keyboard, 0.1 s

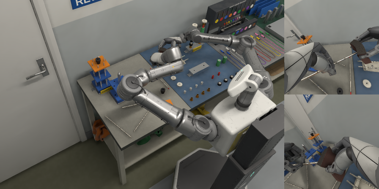R 149 1163 1284, -47 54 -70, -84 -2 55, 36, tips 13 19 135, 25 72 136, 7 71 136, -11 78 132. L 113 1150 1165, 12 96 25, 89 0 -45, 0, tips 18 -43 123, 19 -59 124, 7 -48 68, -11 -47 60. Base. Camera 1362, 1 78 63, 100 -1 0

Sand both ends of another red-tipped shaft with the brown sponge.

R> d12 s8 x16
